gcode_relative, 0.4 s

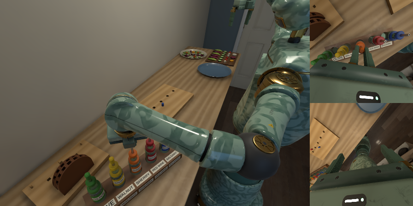R 310 -302 461, 0 0 -100, -56 -83 0, 110. L 401 593 221, 23 -21 -95, -69 -72 -1, 15. Base. Camera 131 814 653, 47 -64 -61, -82 -58 -2

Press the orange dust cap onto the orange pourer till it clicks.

T2 G91 G1 X-0.6 Y-0.1 Z-5.1 A-0.5 B-0.2 C0.0 S0.0
